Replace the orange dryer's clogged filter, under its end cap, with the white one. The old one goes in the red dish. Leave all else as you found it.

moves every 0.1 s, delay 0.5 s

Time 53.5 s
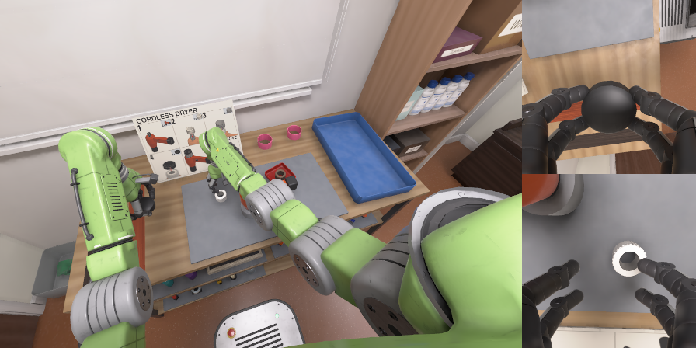C554 R462689372501600500406501465060t519462646i518538647m482538647r482462646e508615310 L413647327500600500513500401040t519527645i518472646m482473646r482528646e439611259 E483553

Li505538483m505534486r505463484
R501499499 Li505538483m505534486r505463484
Lt498475491i505538483m505534486r505463484
R501501499t500505500i500495500m500495500r500505500 Li505538483m505534486r505463484
R502504500 Li505538483m505534486r505463484
R502509500t500505500i500495500m500495500r500505500 Li505538483m505535486r505463484
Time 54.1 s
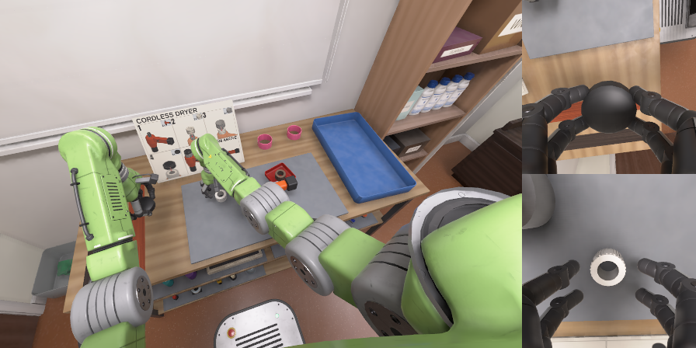C554 R457691368500600500405500470060t519462646i518538647m482538647r482462646e505616308 L412647327500600500513500401040t519527645i518472646m482473646r482528646e438611259 E483553

R502514500t500501500r500502500 Lt499475491i505538483m505535486r505463484
R502516500t500506499i500491498m500491498r500509499 Li505538483m505535486r505463484
R502515500t500502500i500497500m500498500r500502500 Li505538483m505535486r505463484
R501511499t500507499i500490498m500491498r500509498 Li504538483m505535486r505463484
R501507499t500499501i500503501m500503501r500498501 Li504538483m505535486r505463484
R501503499501500501500r500497501 Li504538483m505535486r505463484
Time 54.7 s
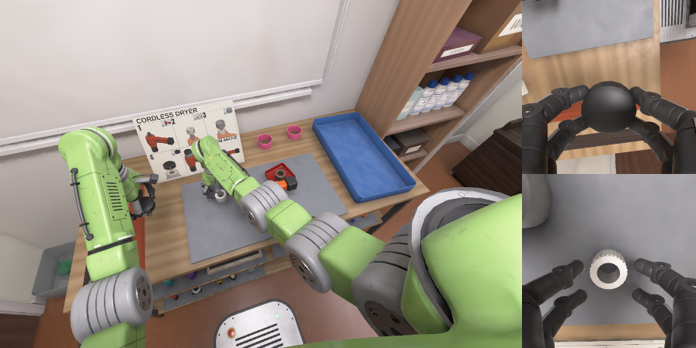C554 R457694368501600500405500470050t519467647i518533647m482533647r482467646e504615309 L412647327500600500513500401040t518528646i518472646m482473646r482528646e439611259 E483553

Li504538483m505535486r505463484
Ri500502500r500498500 Li504538483m505535486r504463484
Li504538483m505535486r504463484
Li504538483m505535486r504463484
Li504538483m505535486r504463484
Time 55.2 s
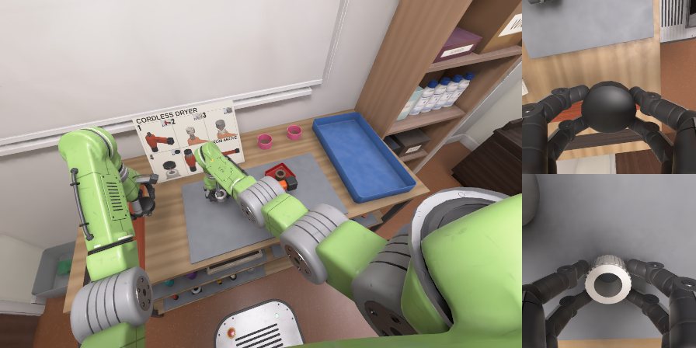C554 R458701369500600500405500470040t519472646i518527646m482528646r482472646e503614311 L413647326500600500513500401040t518528646i518472646m482473646r482528646e439611259 E483553

Li504538483m505535486r504463484
R502499499 Li504538483m505535486r504463484
Li504538482m504535485r504463484
Li504538482m504535485r504463484
Li504538483m504535486r504463484
Li504538483m504535486r504463484
Rt500504500i500497500m500497500r500503500 Li504538483m504535486r504463484
R502499499500499500500t500506500i500495500m500495500r500505500 Li504538482m504535485r504463484
R502499498500498500500t500506500i500495500m500495500r500505500 Li504538482m504535485r504463484
R501499498500497500500t500506500i500495500m500495500r500505500 Li504538483m504535486r504463484
R501498499500497500500t500506500i500495500m500495500r500505500 Li504538483m504535486r504463484
R501498499500497500500t500501499i500499500m500500499r500505500 Li504538482m504535485r504463484
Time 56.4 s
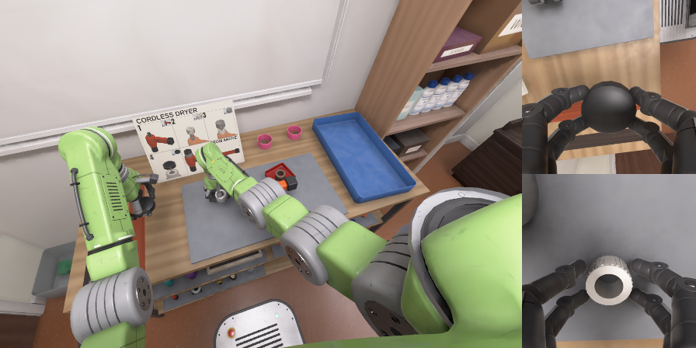C554 R458701369500600500405500470045t519470647i518531647m482531647r482469647e503615310 L412647327500600500513500401040t518528646i518472646m482473646r482528646e439611259 E483553

R502497498500497500500t500504499i500496499m500496499r500503499 Li504538482m504535485r504463484
R502489498t500509497i500488497m500487497r500510497 Li504538482m504535485r504463484
R503478498t500514495i500481494m500480494r500516494 Li504538483m504535486r504463484
R507466496t500512496i500483495m500483495r500514496 Li504538483m504535486r504463484
R512458493t499513495i500483494m500483494r500516494 Li504538482m504535485r504463484
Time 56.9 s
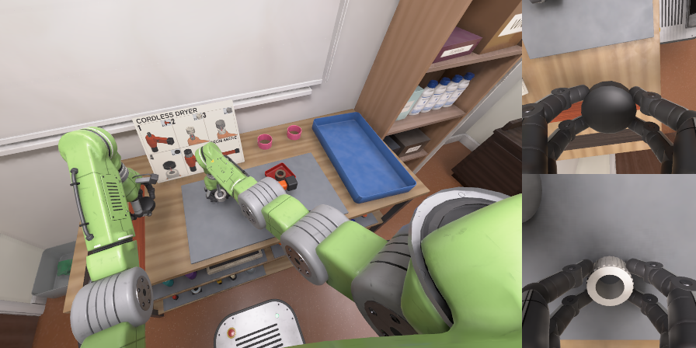C554 R458701369500600500406500466033t519477648i518526647m482526647r482475647e503614311 L412647327500600500513500401040t518528646i518472646m482473646r482528646e439611259 E483553

R516454492t499514495i500481493m500481493r500518494 Li504538482m504535485r504463484
R519454491t499515495i500480493m500480493 Li504538482m504535485r504463484
R520455491r500518494 Li504538483m504535486r504463484
R520455490 Li504538483m504535486r504463484
R521456490 Li504538482m504535485r504463484
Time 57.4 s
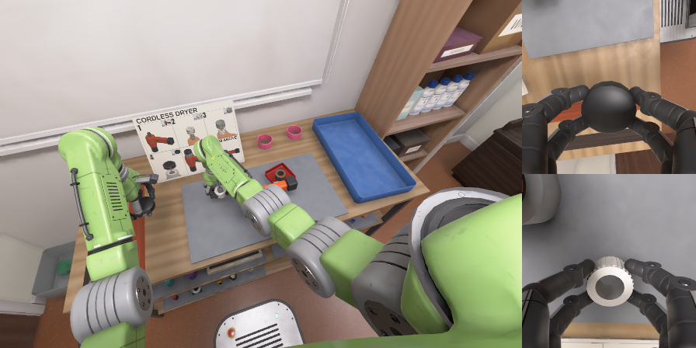C554 R460690368500600501407500464030t519478647i518524647m482524646r482477646e506617307 L413647326500600500513500401040t518528646i518472646m482473646r482528646e439611259 E483553

R523457489 Li504538482m504535485r504463484
R526460487 Li504538482m504535485r504463484
R530465485 Li504538482m504535485r504463484
R534478484 Li504538482m504535485r504463484
R535491484 Li504538482m504535485r504463484
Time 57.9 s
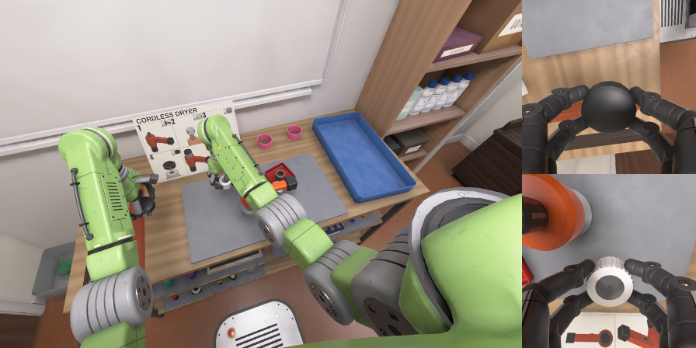C554 R469666363499600501407500464029t519479646i518524646m482524646r482478646e513618301 L412647327500600500513500401040t518528646i518472646m482473646r482528646e438611259 E483553

R527505488 Li504538482m504535485r504463484
R515515493 Li504538482m504535485r504463484
R506517497t499512496i500483495m500483495r500515496 Li504538482m504535485r504463484
R502513499t499510497i500486496m500486496r500512497 Li504538482m504535485r504463484
R500507499 Li504538482m504535485r504463484
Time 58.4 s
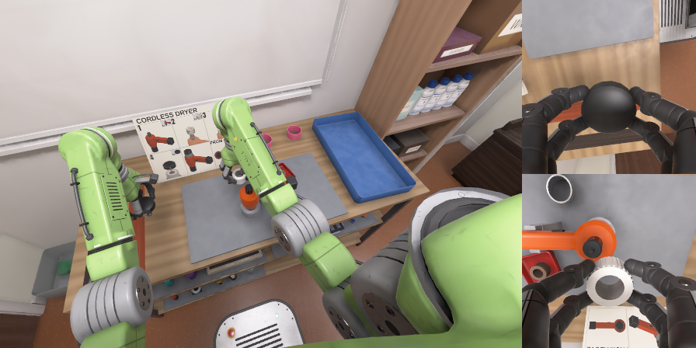C554 R485649356499600501407500464029t519479646i518524646m482524646r482478646e522612294 L412647327500600500513500401040t518528646i518472646m482473646r482528646e438611259 E483553

Li504538482m504535485r504463484
Rr500513496 Li504538482m504535485r504463484
Li504538482m504535485r504463484
R501500499 Li504538482m504535485r504463484
R501501499 Li504538482m504535485r504463484
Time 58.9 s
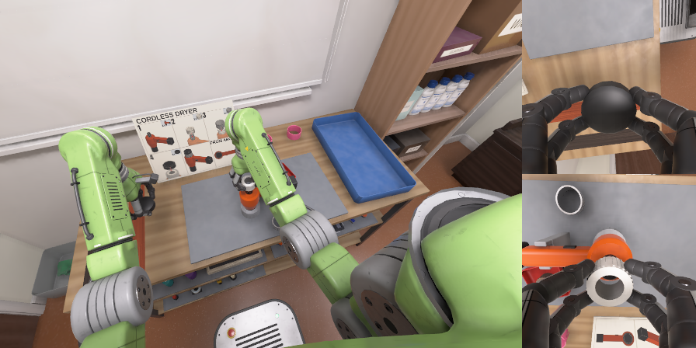C554 R490655354500600500407500464029t519478647i518524646m482524646r482477646e527616289 L412647327500600500513500401040t518528646i518472646m482473646r482528646e438611259 E483553

Li504538482m504535485r504463484
R501501498e501499500 Li504538482m504535485r504463484
R501503498 Li504538482m504535485r504463484
R501504498 Li503538482m504535485r504463484
R501504499 Li503538482m504535485r504463484
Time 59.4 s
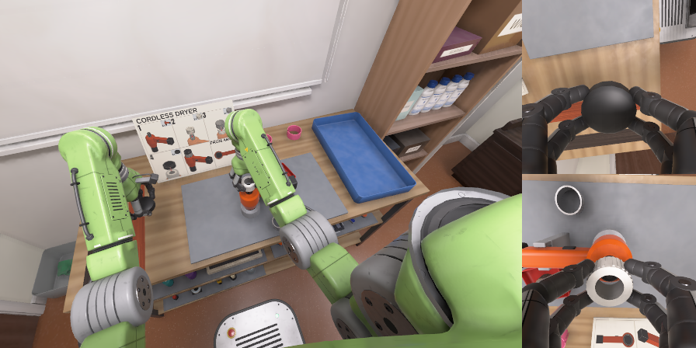C554 R490656354500600500407500464030t519478647i518524646m482524646r482477646e526616290 L412647327500600500513500401040t518528646i518472646m482473646r482528646e438611259 E483553

R501503499 Li503538482m504535485r504463484
Li503538482m504535485r503463484
Li503538482m504535485r503463484
Li503538482m504535485r503463484
Li503538482m504535485r503463484
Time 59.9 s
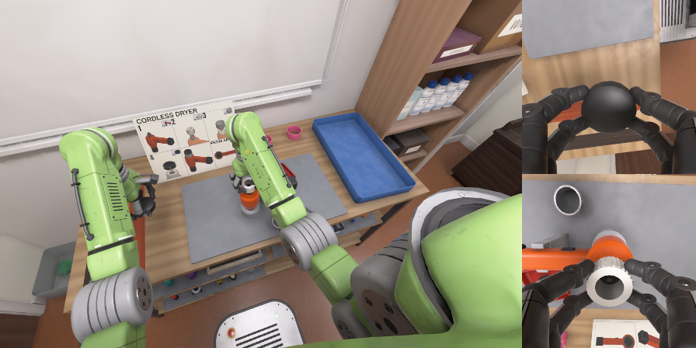C554 R490658353500600500407500464030t519478647i518524646m482524646r482477646e527617289 L412647327500600500513500401040t518528646i518472646m482473646r482528646e438612259 E483553

R501502499 Li503538482m504535485r503463484
R501506499 Li503538482m503535485r503463484
R500508499 Li503538482m503535485r503463484
R500509499 Li503538482m503535485r503463484
R501509499 Li503538482m503535485r503463484
R501507499 Li503538482m503535485r503463484
R501504499 Li503538482m503535485r503463484
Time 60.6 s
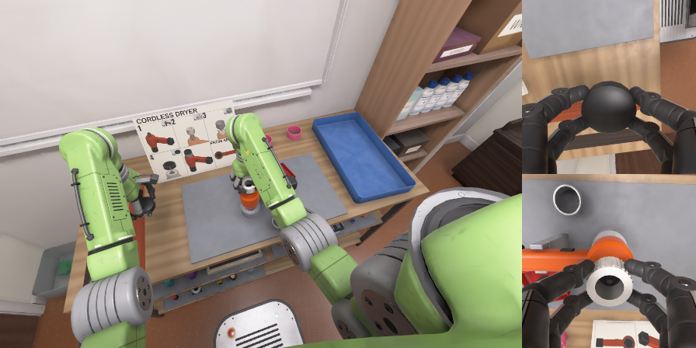C554 R491659353500600500407500464030t519478647i518524646m482524646r482477646e527618289 L412647327500600500513500401040t518528646i518472646m482473646r482528646e438612259 E483553

R501502499 Li503538482m503535485r503464484
R501501499 Li503538482m503535485r503464484
Li503538482m503535485r503463484
Li503538482m503535485r503463484
Li503538482m503535485r503463484
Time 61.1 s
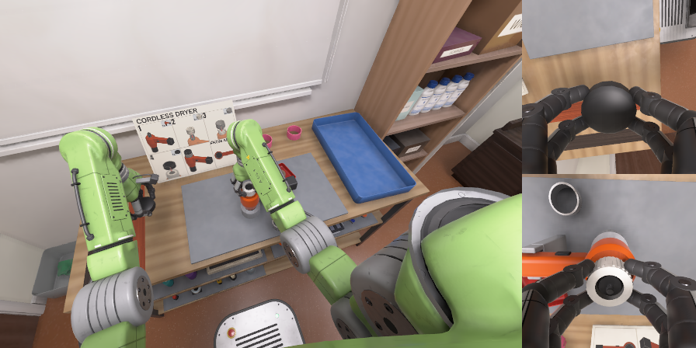C554 R491664353500600500407500464030t519478647i518524646m482524646r482477646e527621288 L412647327500600500513500401040t518528646i518472646m482473646r482528646e438612259 E483553

Rt500508497i500490497m500490497r500510497 Li503538482m503535485r503464484
R501499499500501500500t500503499i500496499m500496499r500503499 Li503538482m503535485r503464484
R501499499500503500500t500499500i500501500m500501500r500499500 Li503538482m503535485r503463484
R500499499500503500500t500499500i500501500m500501500r500499500 Li503538482m503535485r503463484
R500499499500503500500t500498500i500501500m500501500r500498500 Li503538482m503535485r503464484
R501500499500503500500t500498500i500502500m500502500r500498500 Lt500475491i503538482m503535485r503464484
R501499499t499493500i500506500m500506500r500494500 Li503538482m503535485r503464484
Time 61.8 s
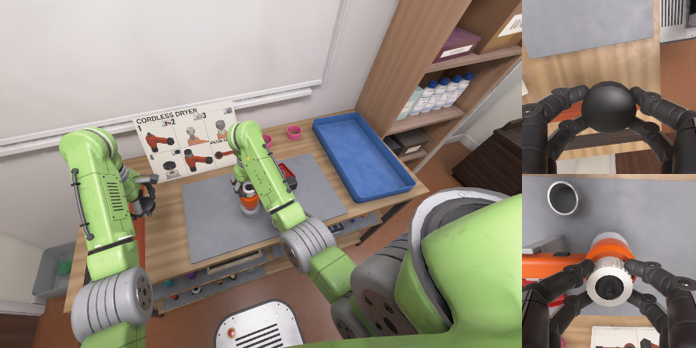C554 R491665353500600500407500464030t519478647i518524646m482524646r482477646e527622288 L412647327500600500513500401040t518528646i518472646m482473646r482528646e438612259 E483553

R501495499501501500500t499488500i500513500m500513500r500488500 Li503538482m503535485r503463484
R501489499t499485500i500516500m500516500r500485500 Li503538483m503534486r503463484
R501480498t500488500r500487500 Li503538483m503534486r503463484
R503474496i500506500m500506500 Li503538483m503534486r503463484
R515477486r500497500 Li503538483m503534486r503463484
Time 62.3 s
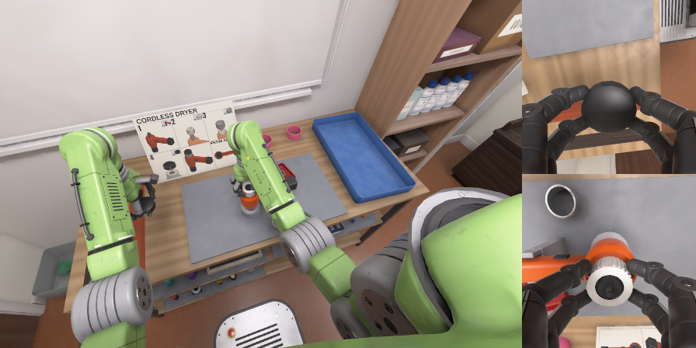C554 R491665354500600500405500469036t519475647i518527647m482527647r482474647e527622288 L412647327500600500513500401040t519527646i518472646m482473646r482528646e438612259 E483553

R527486476 Li503538483m503534486r503463484
R533505473 Li503538483m503534486r503463484
R534524474 Li503538483m503534486r503463484
R531538480 Li503538483m503534486r503464484
R527545487 Li503538483m503534486r503464484
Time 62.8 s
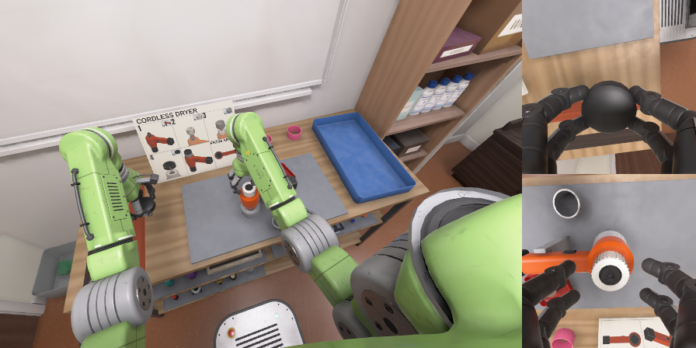C554 R491657353500600501405500470069t518458647i518543647m482543647r482458647e527618288 L412647327500600500513500401040t519527646i518472646m482473646r482528646e438611259 E483553

R523548492 Li503538483m503534486r503463484
R521548494 Li503538483m503534486r503463484
R519544495 Li503538483m503534486r503463484
R516536496 Li503538483m503534486r503463484
R511525498 Li503538483m503534486r503463484
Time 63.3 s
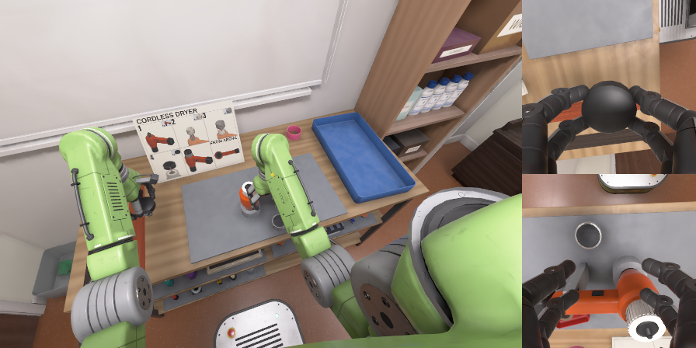C554 R508665341500600501405500470069t518457647i518543647m482543647r482457647e537624274 L412647327500600500513500401040t519527646i518472646m482473646r482528646e438612260 E483553

R507516498 Li503538483m504534486r503464484
R504508499 Li503538483m504534486r503464484
Li503538483m504534486r503463484
R500499499500500500500 Lt498475491i503538482m504534485r503463484
Li503538482m504534485r504463484
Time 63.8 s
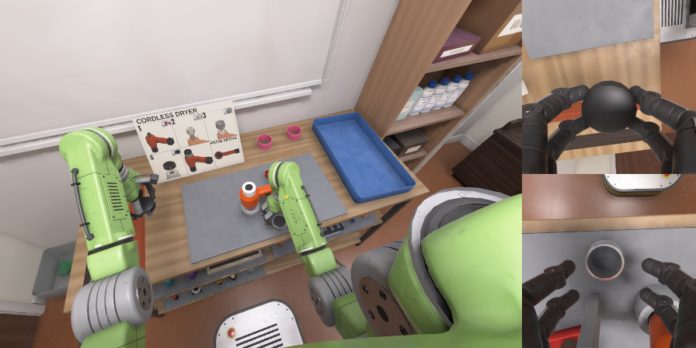C554 R518687338500600500405500470069t518457647i518543647m482543647r482457647e542636265 L412647327500600500513500401040t519527646i518472646m482473646r482528646e438612259 E483553

Rt500503500i500497500m500497500r500503500 Li503538482m504534485r504464484
R500502499t500505500i500495500m500495500r500505500 Li503538482m504534485r504464484
R500507499r500505500 Li503538482m504534485r504464484
R500512499t500501500i500498500m500498500r500502500 Li503538482m504534485r504463484
R500516499t500505499i500492499m500492499r500508499 Li503538482m504534485r504463484
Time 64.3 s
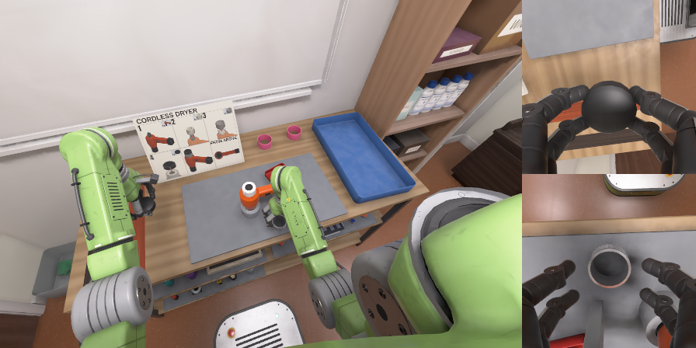C554 R519692338500600500405500470069t518457647i518543647m482543647r482457647e543637264 L412647327500600500513500401040t519528646i518472646m482473646r482528646e438612259 E483553

R500516499t500502500i500498500m500498500r500502500 Li503538482m504534485r504464484
R501514499t500505499i500493499m500493499r500507499 Li503538482m504534485r504464484
R501510499t500499500i500502500m500502500r500498500 Li503538482m504534485r504464484
R501505499 Li503538482m504534485r504464484
R500502499 Li503538482m504534485r504464484
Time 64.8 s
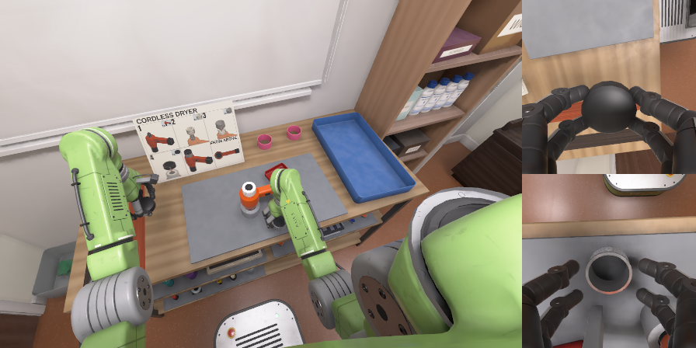C554 R519695338500600500405500470061t518462647i518539647m482539647r482462647e542638264 L412647327500600500513500401040t518528646i518472646m482473646r482528646e438612259 E483553

Li503538482m504534485r504464484
Li503538482m504534485r503464484
Li503538482m504534485r503464484
Li503538482m504534485r503464484
Li503538482m504534485r503464484
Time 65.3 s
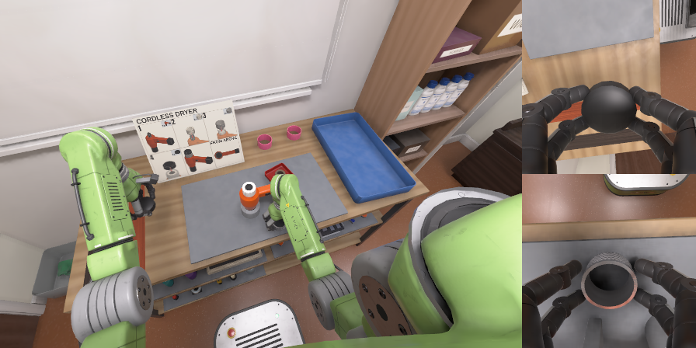C554 R519702338500600500405500470056t518464646i518536646m482536646r482465646e543640264 L412647327500600500513500401040t518528646i518472646m482473646r482528646e438612259 E483553

Li503538482m504534485r503464484
R500500499 Li503538482m504534485r503464484
Li503538482m504534485r503464484
Li503538482m504534485r503464484
Li503538482m504534485r503464484
Li503538482m504534485r503464484
Rt500505500i500495500m500495500r500505500 Li503538482m504534485r503464484
R500499500500499500500 Li503538482m504534485r503464484
R500499500500497500500t500505500 Li503538482m504534485r503464484
R500500499500497500500t500505500i500495500m500496500r500504500 Li503538482m504534485r503464484
R500500498500497500500t500505500i500495500m500496500r500504500 Li503538482m504534485r503464484
R500499499500497500500t500502500m500496500r500504500 Li503538482m503534485r503464484
R500494499t500502500 Li503538482m503534485r503464484
R500484499t500508498i500489498m500489498r500510498 Li503538482m503534485r503464484
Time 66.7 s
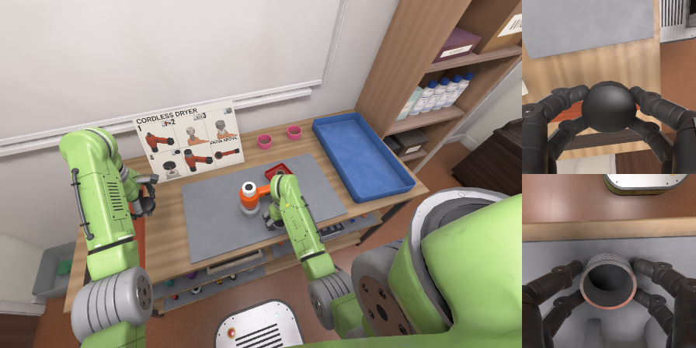C554 R519702338500600500405500469050t518467647i518533646m482533646r482467646e542640264 L412647327500600500513500401040t518528646i518472646m482473646r482528646e438612259 E483553

R498472500t500514496i500482495m500482495r500518495 Li503538482m503534485r503464484
R494461502t500515495i500480494m500480494r500520494 Li503538482m503534485r503464484
R491455503t500514496 Li503538482m503534485r503464484
R488453504 Li503538482m503534485r503464484
R486453505 Li503538482m503534485r503464484
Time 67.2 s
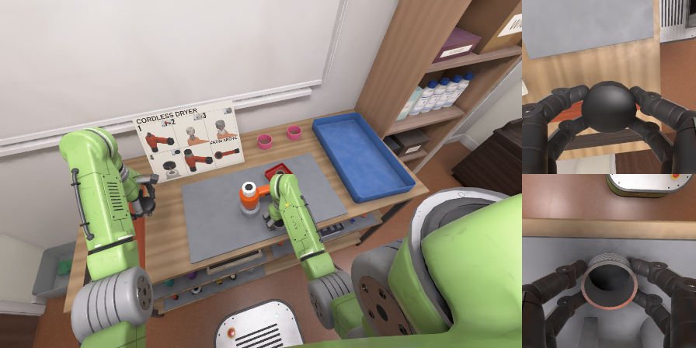C554 R519702338500600500407500464044t518470647i518530647m482531646r482470646e542639264 L412647327500600500513500401040t518528646i518472646m482473646r482528646e438612259 E483553

R484454506 Li503538482m503534486r503464484
R482455508 Li503538482m503534486r503464484
R480456509 Li503538482m503534485r503464484
R478458511 Li503538482m503534485r503464484
R475462514 Li503538482m503534485r503464484
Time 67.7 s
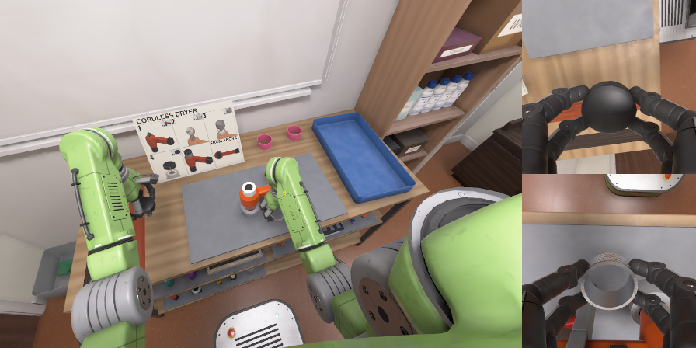C554 R515680340500600501407500464040t519472646i518529646m482529646r482472646e541634268 L412647327500600500513500401040t518528646i518472646m482473646r482528646e438612259 E483553

R471471517 Li503538482m503534486r503464484
R468486520 Li503538482m503534486r503464484
R473500517 Li503538482m503534485r503464484
R483512511 Li503538482m503534485r503464484
R493516504 Li503538482m503534485r503464484
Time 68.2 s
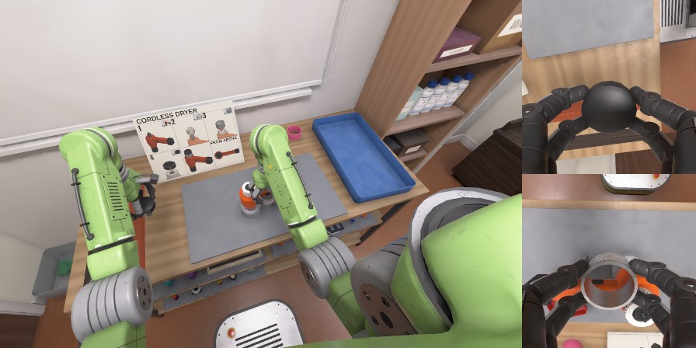C554 R505656344500600500407500464040t519472646i518529646m482529646r482472646e535620278 L412647327500600500513500401040t518528646i518472646m482473646r482528646e438612259 E483553

R499515500 Li503538482m503534486r503464484
R502510498 Li503538482m503534486r503464484
Li503538482m503534485r503464484
Li503538482m503534485r503464484
Li503538482m503534485r503464484
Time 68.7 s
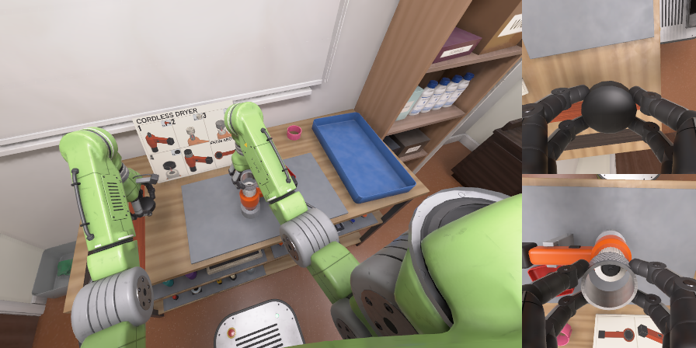C554 R491651353501600499406501465040t519472646i518529646m482529646r482472646e526615290 L412648327500600500513500401040t518528646i518472646m482473646r482528646e439612259 E483553

Li503538482m503534486r503464484
R501500499 Li503538482m503534486r503464484
Li503538482m503534485r503464484
R502501498 Li503538482m503534485r503464484
R501502498 Li503538482m503534485r503464484
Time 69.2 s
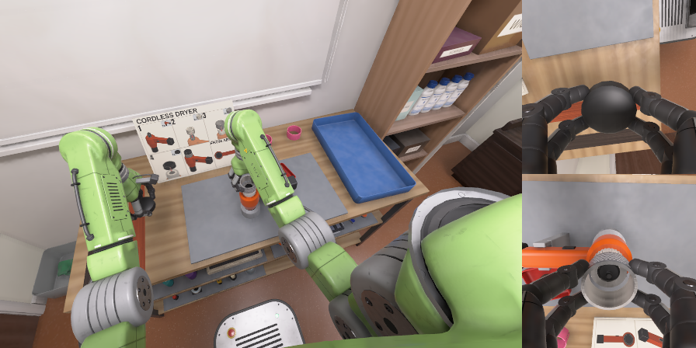C554 R490656354500600500407500465040t519472646i518529646m482529646r482472646e526619290 L412647327500600500513500401040t518528646i518472646m482473646r482528646e438612259 E483553

R501504499 Li503538482m503534486r503464484
R501504500 Li503538482m503534486r503464484
R501503499 Li503538482m503534485r503464484
Li503538482m503534485r503464484
Li503538482m503534486r503464484
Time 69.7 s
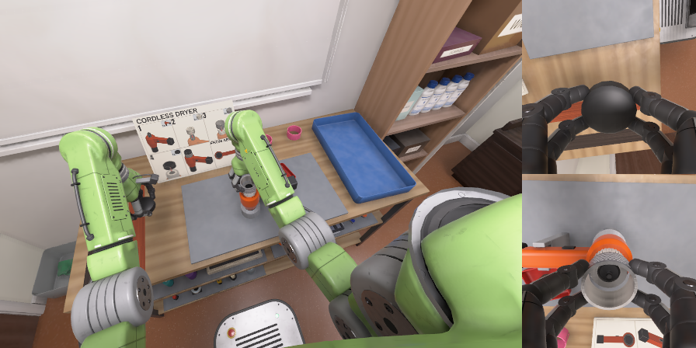C554 R490656354500600500407500464040t519472646i518529646m482529646r482472646e526619290 L412647327500600500513500401040t518528646i518472646m482473646r482528646e438612259 E483553

Li503538482m503534486r503464484
Li503538482m503534485r503464484
R500501499 Li503538482m503534485r503464484
R500505499 Li503538482m503534486r503464484
R501507500 Li503538482m503534486r503464484
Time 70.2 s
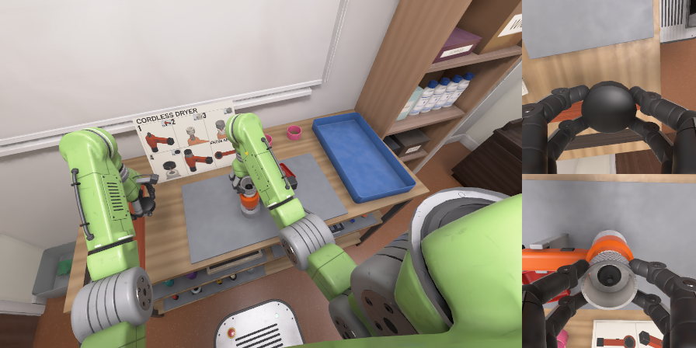C554 R490658354500600500407500464040t519472646i518529646m482529646r482472646e526620290 L412647327500600500513500401040t518528646i518472646m482473646r482528646e438612259 E483553

R501509499 Li503538482m503534486r503464484
R501509499 Li503538482m503534485r503464484
R501508499 Li503538482m503534485r503464484
R500505499 Li503538482m503534486r503464484
R501503499 Li503538482m503534486r503464484
R501502499 Li503538482m503534486r503464484
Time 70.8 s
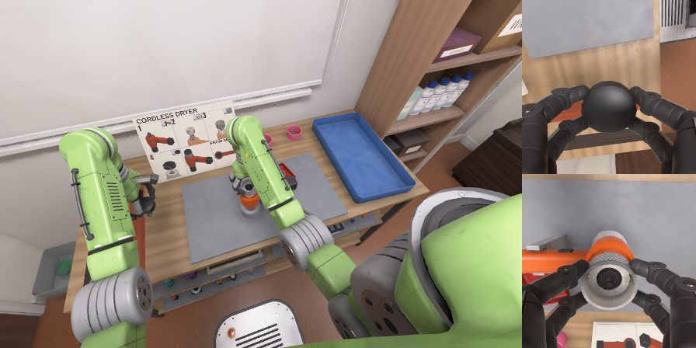C554 R490661354500600500407500464040t519472646i518529646m482529646r482472646e526622290 L412647327500600500513500401040t518528646i518472646m482473646r482528646e438612259 E483553

Li503538482m503534485r503464484
Li503538482m503534485r503464484
Lt499475491i503538482m503534486r503464484
Rt499513497i501481494m501481495r501518495 Li503538482m503534486r503464484
Rt500506499i501490498m501490498r501509498 Li503538482m503534486r503464484
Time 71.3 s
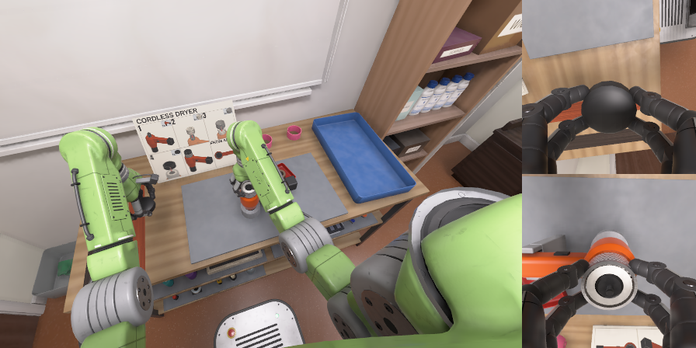C554 R490664354500600500407500464040t519472646i518528646m482529646r482472646e527624289 L412647327500600500513500401040t518528646i518472646m482473646r482528646e438612259 E483553

R501500499500501500500t500501500i500500501m500499500r500501500 Li503538482m503534485r503464484
R501500499500502500500t500499500i500501500m500501500r500499500 Li503538482m503534485r503464484
R501500499500503500500t500499500i500501500m500502500r500499500 Li503538482m503534486r503464484
R500500499500503500500t500498500i500502500m500502500r500498500 Li503538482m503534486r503464484
R500500499500503500500t500498500i500502500m500502500r500498500 Li503538482m503534486r503464484
R501497499t500491500i500509500m500508500r500491500 L508498501i503538482m503534485r503464484
R501493499t500486500i500513500m500513500r500486500 L520496506i503538482m503534485r503464484
R501486499t500485500i500515500m500515500r500485500 L533494510i503538482m503534486r503464484
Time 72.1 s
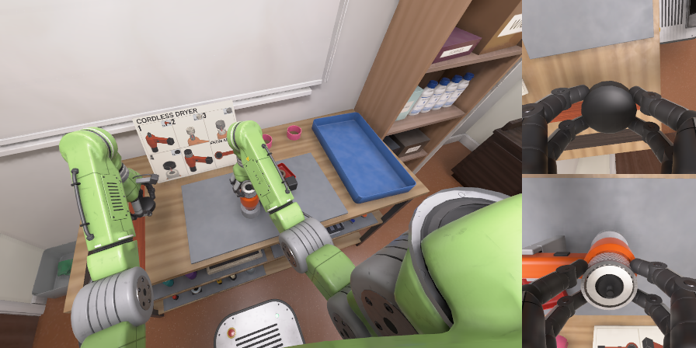C554 R490664354500600500406500466044t519470647i518530647m482530646r482470646e527625289 L412647327500600500513500401040t518528646i518472646m482473646r482528646e438612259 E483553

R501478499m500510500 L543493513i503538482m503534486r503464484
R508472500 L550493516i503538482m503534486r503464484
R521469501t499499500 L551493516i503538482m503534485r503464484
R534473502500499500500 L551494516i503538482m503534485r503464484
R544480503 L551495516i503538482m503534486r503464484
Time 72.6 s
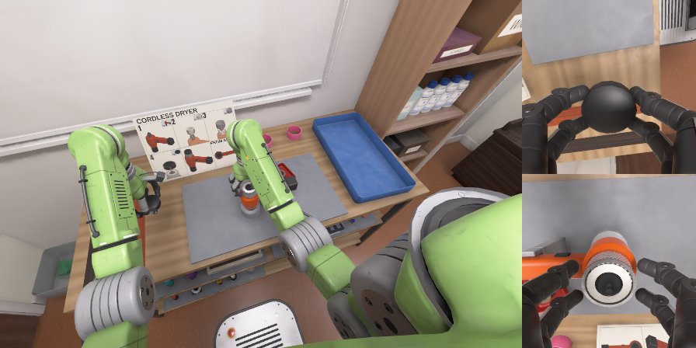C554 R491663354500600500405500470066t519459647i518540647m482540646r482459646e527624289 L418647329500600500513500401040t518528646i518472646m482473646r482528646e440611260 E483553

R549487504500499500500 L551497516i503538482m503534486r503464484
R551492505500498500500 L551498516i503538482m503534486r503464484
R551496505 L550499516i503538482m503534485r503464484
R551498505499499499500 L550501516i503538482m503534485r503464484
R551499504 L549504516i503538482m503534486r503464484
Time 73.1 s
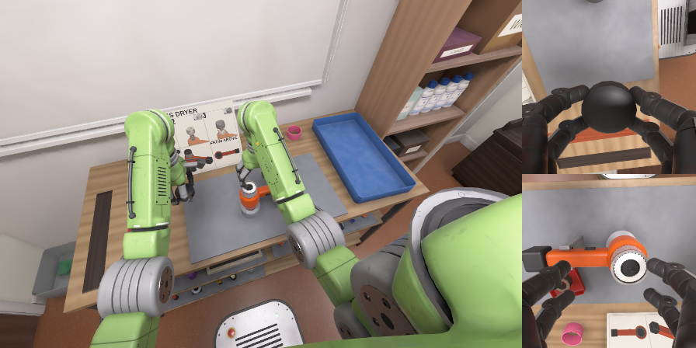C554 R501649355500600501405500469079t518452647i518548647m482547646r482452646e530614289 L445644338500600500513500401040t518528646i518472646m482473646r482528646e448609265 E483553

R550500504500499499500 L548508516i503538482m503534486r503464484
R547501504500498499500 L543514513i503538482m503534486r503464484
R543502503 L533520510i503538482m503534485r503464484
R534502502 L519521506i503538482m503534485r503464484
R523501501 L507517501i503538482m503534486r503464484
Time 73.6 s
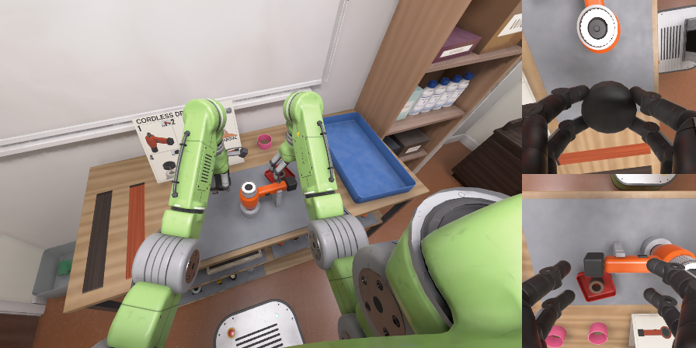C554 R525645358499600500406499467080t518452647i518548647m482547646r482452646e539610286 L469643346499600499513499401040t518528646i518472646m482473646r482528646e458608275 E483553

R512500500501499499500 L500512499i503538482m503534486r503464484
Li503538482m503534485r503464484
R500499498 Li503538482m503534485r503464484
Li503538482m503534486r503464484
Li503538482m503534486r503464484
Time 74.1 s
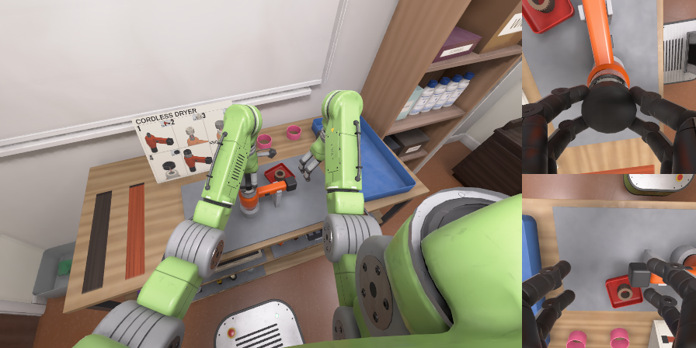C554 R549647360499600500406499465080t518452647i518548647m482547646r482452646e546609287 L490652353499600499513499401040t518528646i518472646m482473646r482528646e467614284 E483553

Li503538482m503534485r503464484
Li503538482m503534485r503464484
R498499498 L497499498i503538482m503534486r503464484
Li503538482m503534486r503464484
Li503538482m503534485r503464484
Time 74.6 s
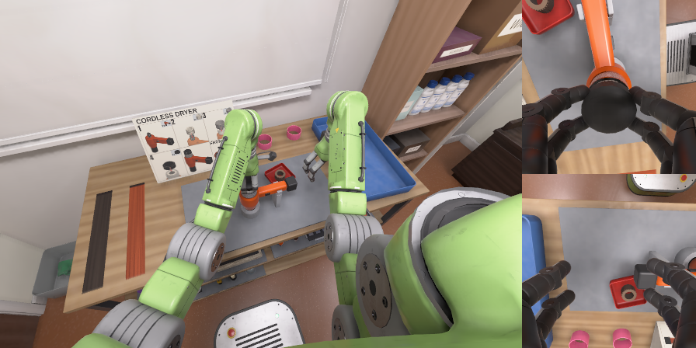C554 R553647360500600500407500464080t518452647i518548647m482547646r482452646e547610287 L490655353500600500513500401040t518528646i518472646m482473646r482528646e468617283 E483553

Li503538482m503534485r503464484
Li503538482m503534485r503464484
Li503538482m503534486r503464484
L499500499i503538482m503534486r503464484
L499502499i503538482m503534485r503464484
